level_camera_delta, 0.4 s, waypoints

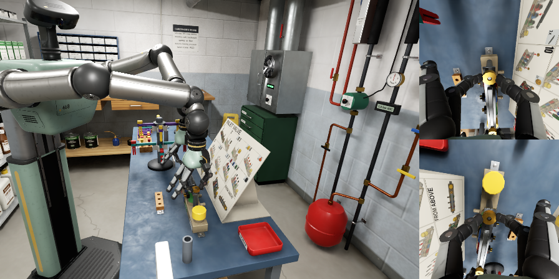R -26 441 716, 1 100 0, -88 1 -47, 20, tips 0 -20 144, 23 89 140, 0 18 146, -23 90 139. L -81 440 914, 0 100 1, 99 0 13, 20, tips 0 21 144, 23 -94 136, 0 -17 145, -23 -96 135. Base. Camera 564, 2 35 94, 100 -5 0

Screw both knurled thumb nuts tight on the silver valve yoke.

R500500500500594500485t500511496i500499500m500483493r500493503 L500500500500552500485t500486495i500509505m500523490r500510506 B500500500
